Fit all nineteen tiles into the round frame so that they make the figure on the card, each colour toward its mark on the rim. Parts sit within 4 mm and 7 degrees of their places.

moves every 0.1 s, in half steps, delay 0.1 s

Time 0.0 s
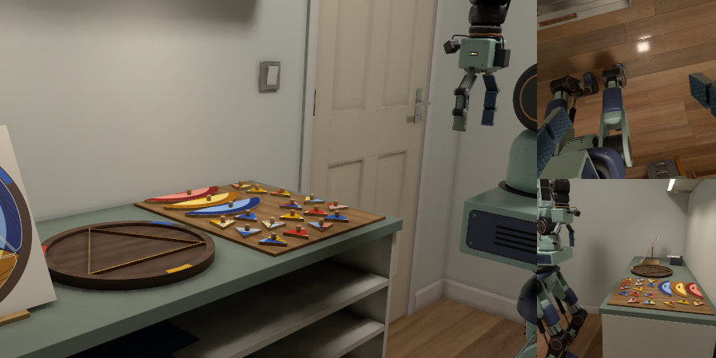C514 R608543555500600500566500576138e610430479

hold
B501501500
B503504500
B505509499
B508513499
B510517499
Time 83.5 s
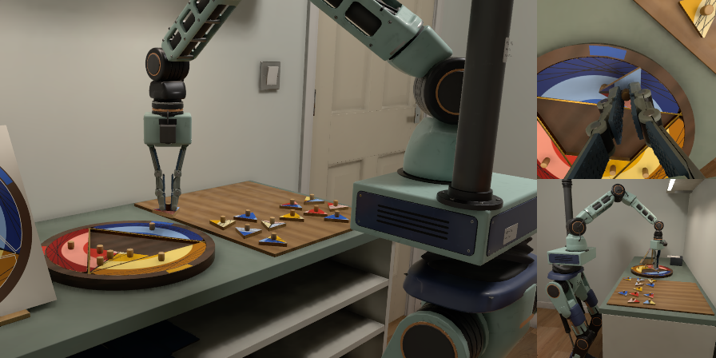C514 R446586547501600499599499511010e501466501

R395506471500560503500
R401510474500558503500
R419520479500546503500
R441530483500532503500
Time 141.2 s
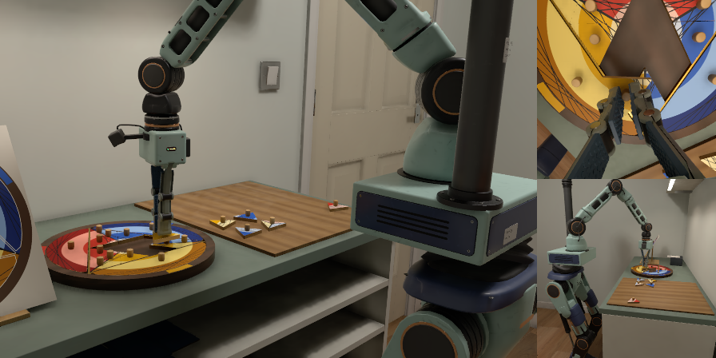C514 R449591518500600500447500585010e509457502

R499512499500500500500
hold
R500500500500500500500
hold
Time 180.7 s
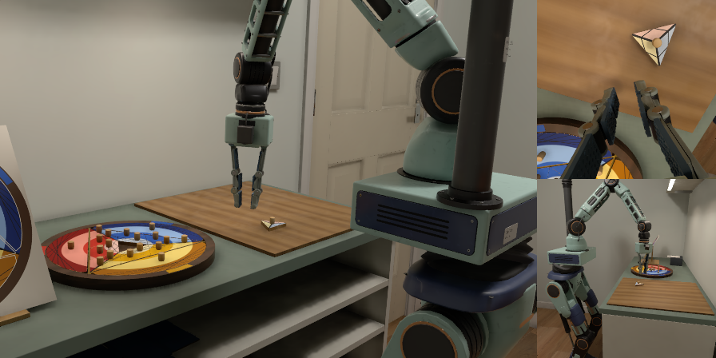C514 R494587564499600500599501486024e518450512

R551510529500492497500
R530514518501496499500
R512512508
hold
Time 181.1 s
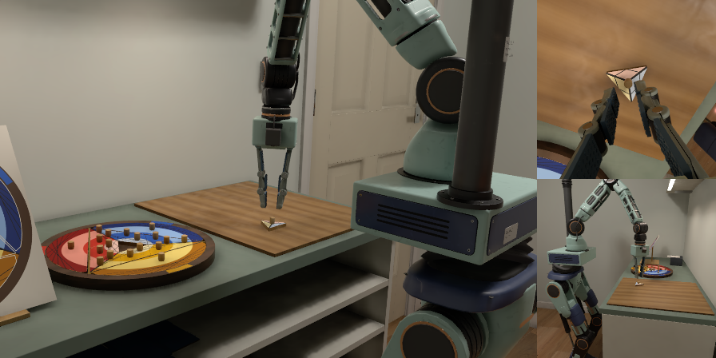C514 R504589569500600500600500490024e520450516

hold
hold
R499510499
R499522499
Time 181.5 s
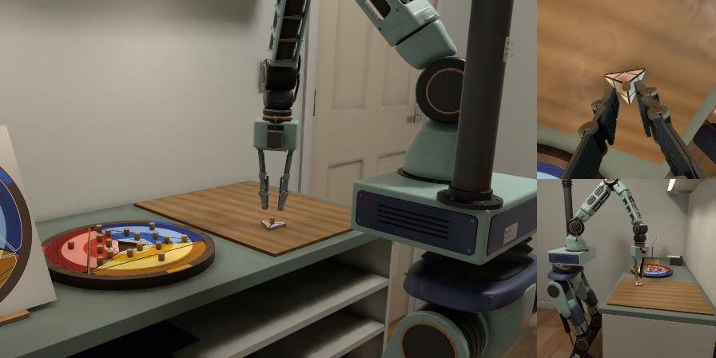C514 R504591569500600500600500490024e519451517

R500530500
R500532500
R500524500
R500514500
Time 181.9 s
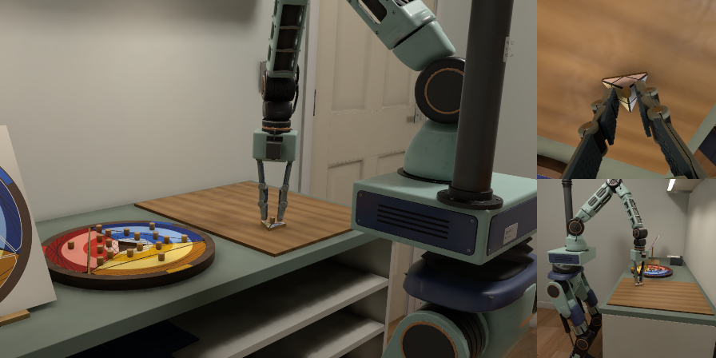C514 R504597569500600500600500490024e517454520

hold
hold
hold
R500500500500500500483
hold
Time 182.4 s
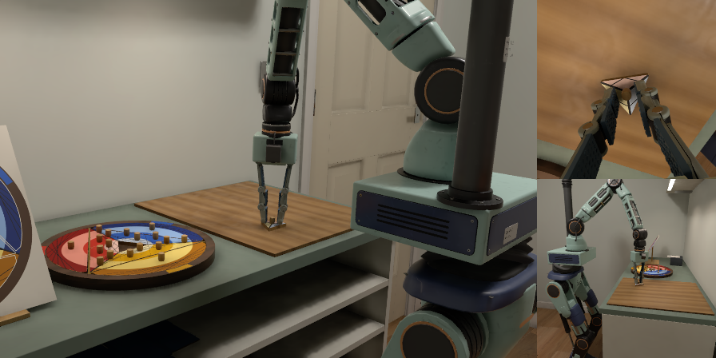C514 R504598569500600500600500490024e517455521

hold
hold
hold
hold
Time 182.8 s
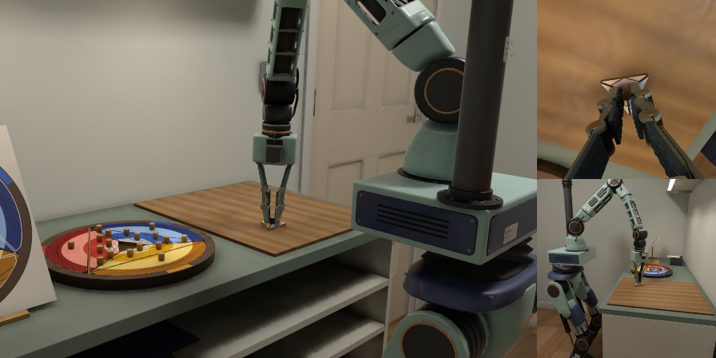C514 R504598569500600500600500490011e517455521

R500500500500500500496
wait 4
R500488500
R497472497500498500500
R482456486500488500500
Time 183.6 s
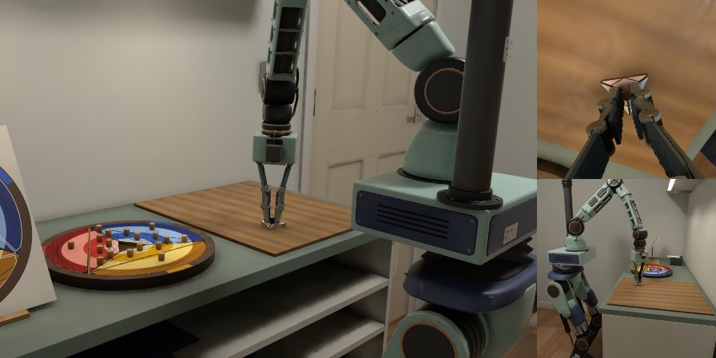C514 R504597569500600500600500490010e517454520

R464450473500474500500
R444460459500454500500
R427478450499438499500
R420492446499432499500
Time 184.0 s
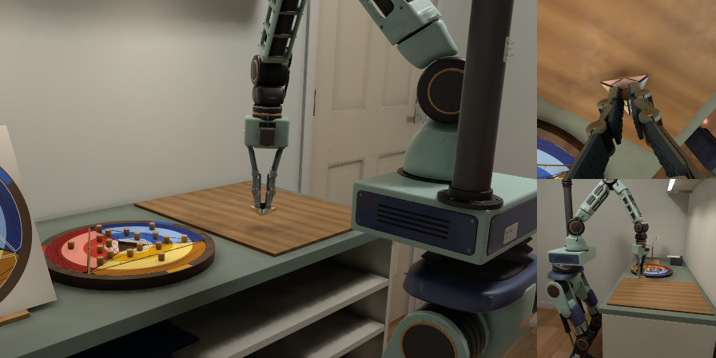C514 R494587562500600500599500517010e520449511

R420498443500432500500
R425498444501432501500e484508477
R422500444501432501500
R422500444500432500500
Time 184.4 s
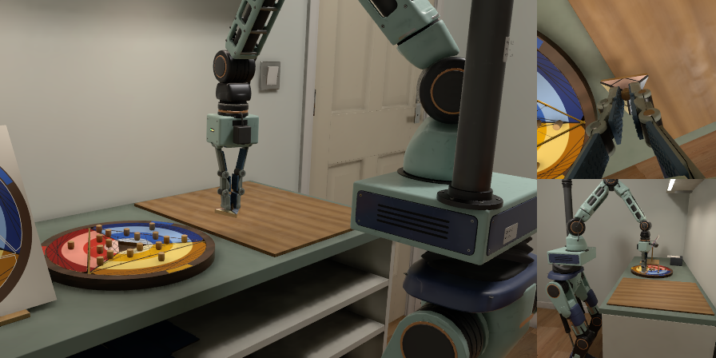C514 R477586550500600501576499565010e516451506

R423500446499432501500
R422500444499432501500
R422500444499432501500
R422500444501432501500
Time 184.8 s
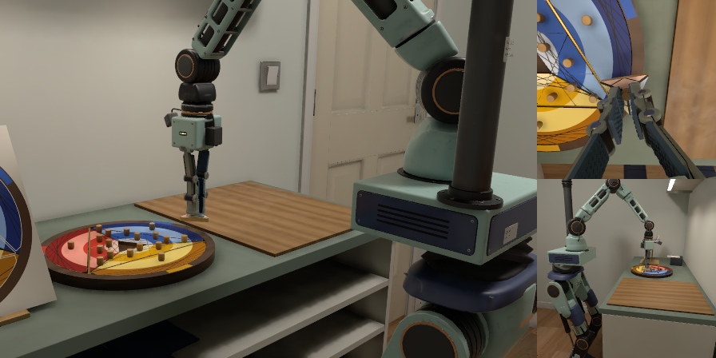C514 R461586540500600500539500592010e513453505

R422502447501432501500
R424506447499434501500
R429510449499438501500
R440520458500450503500
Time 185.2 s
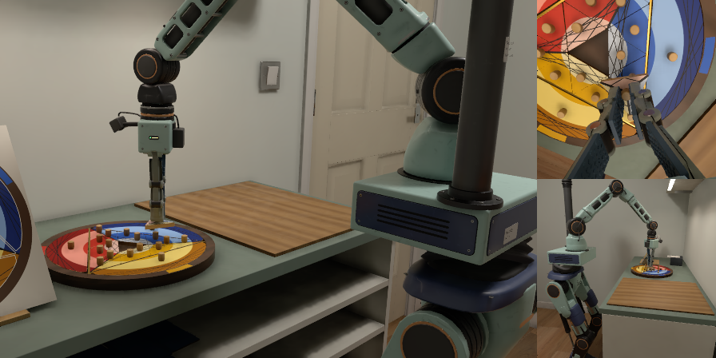C514 R444587528500600500488500599010e507460503

R453528467500464503500
R475528482499482501500
R492522494
hold
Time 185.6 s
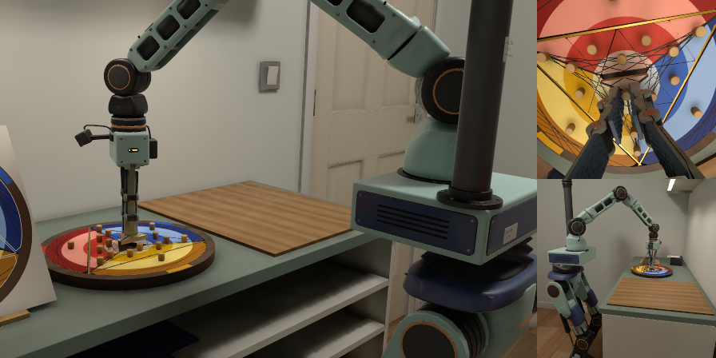C514 R434593520500600500461500592010e500468504

hold
hold
R501506501
R501510501
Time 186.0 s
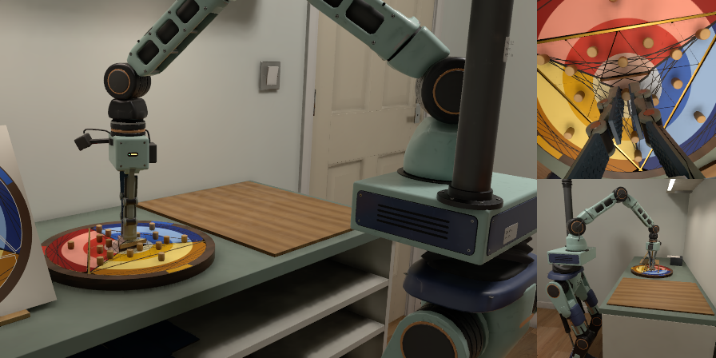C514 R434593520500600499461500592010e500468504

R500512500
R500512500e495506491
R499510501501500501500e495506491
R497510500
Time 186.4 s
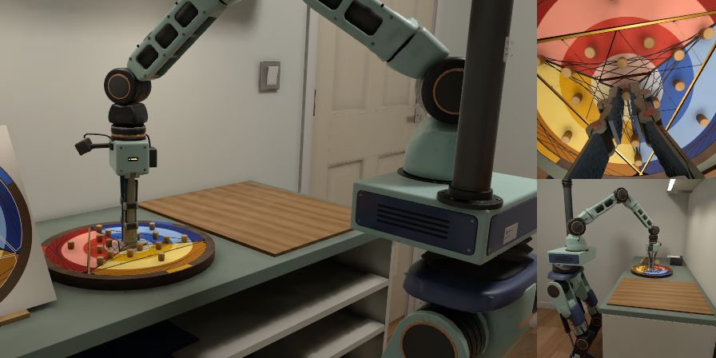C514 R434596521500600499461500592010e499469503

R500506500
hold
hold
R500504500500500500513
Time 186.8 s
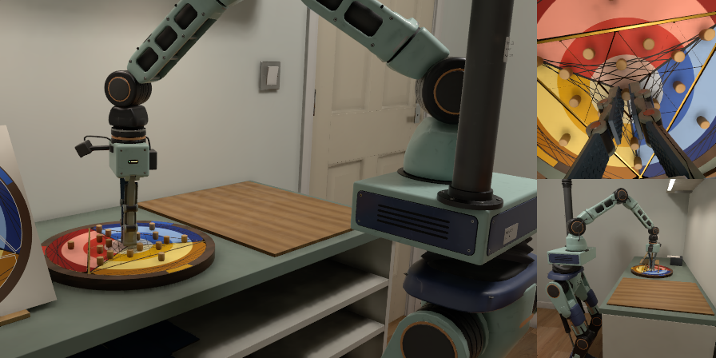C514 R434597521499600500461500592010e499469503

hold
hold
hold
R500492500
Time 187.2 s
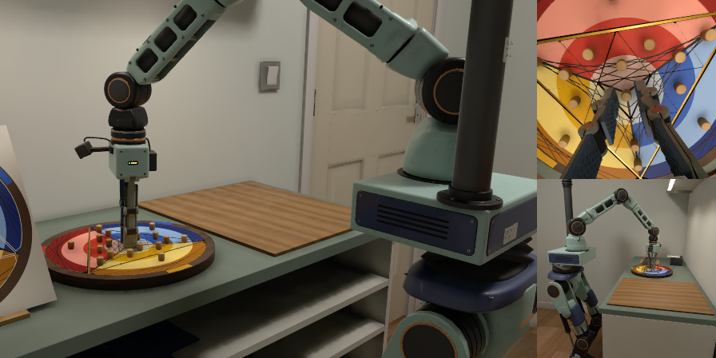C514 R434597521499600500461500592024e499470503

R500476500
R507450499
R519424497
R536410492499500499540
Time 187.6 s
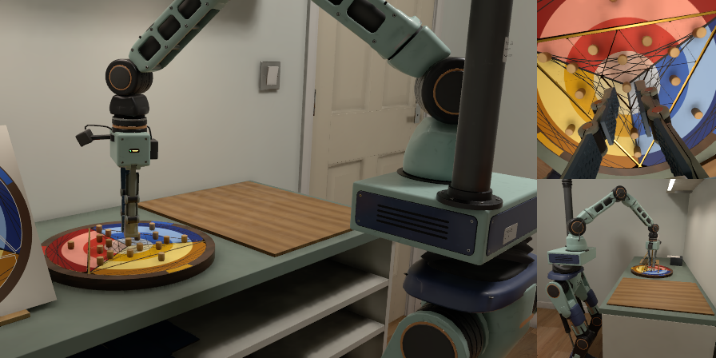C514 R435587520499600500461499592024e504463502

R557410488499500499540
R577420484501500499540
R589434481501500499539
R586448481
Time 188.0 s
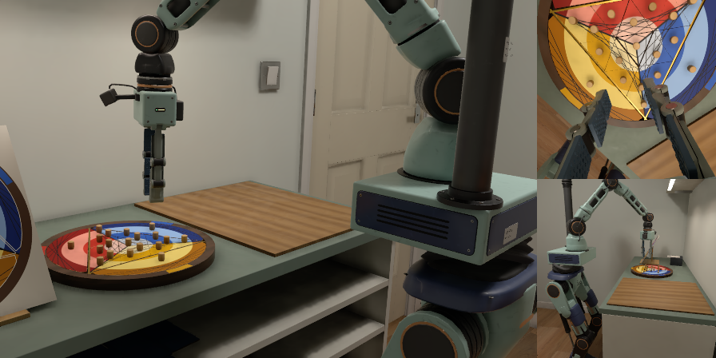C514 R451569517498600500461499592057e521446499

R577462484
R559476487
R539486492
R523494495
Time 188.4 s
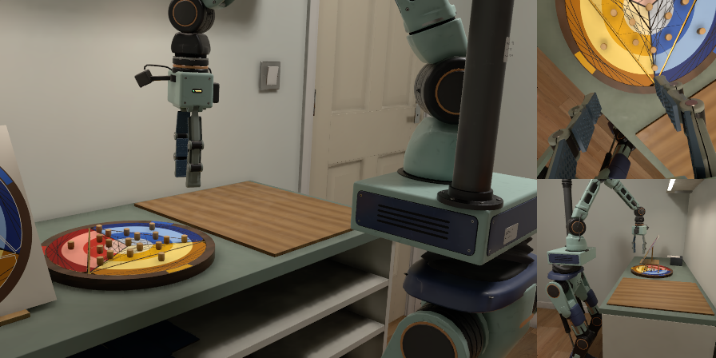C514 R464562514498600500461499592070e533439497

hold
hold
hold
hold
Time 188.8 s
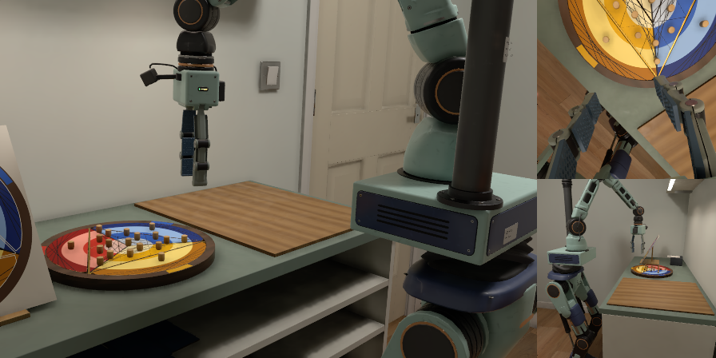C514 R465562513499600500461499592070e534438497

hold
hold
hold
hold
